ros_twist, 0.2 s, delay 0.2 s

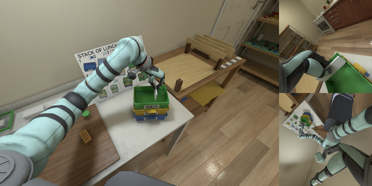R 139 -453 630, 38 83 41, -28 53 -80, 81, tips 13 -10 103, 18 89 104, 3 90 105. L 496 63 204, 0 0 -100, -31 95 0, 0, tips 14 -33 104, 22 -43 105, 6 -45 105. Base. Head 16 42. Camera 135 21 571, 63 21 -75, 28 -96 -4

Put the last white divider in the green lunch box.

right_twist: {linear: {x: 0.000, y: 0.000, z: 0.000}, angular: {x: 0.00, y: 0.00, z: 0.00}}
right_gripper: {position: 0.081}
right_thumb: {thumb_x: 0.000, thumb_y: 0.000, thumb_z: 0.000}
right_index: {index_x: 0.000, index_y: 0.000, index_z: 0.000}
right_middle: {middle_x: 0.000, middle_y: 0.000, middle_z: 0.000}
left_twist: {linear: {x: 0.005, y: -0.011, z: -0.019}, angular: {x: 0.38, y: 0.09, z: 0.06}}
left_gripper: {position: 0.000}
left_thumb: {thumb_x: 0.000, thumb_y: 0.000, thumb_z: 0.000}
left_index: {index_x: 0.000, index_y: 0.000, index_z: 0.000}
left_middle: {middle_x: 0.000, middle_y: 0.000, middle_z: 0.000}
cmd_vel: {linear: {x: 0.000, y: 0.000}, angular: {z: 0.00}}
head: {pan: 0.00, tilt: 0.00}
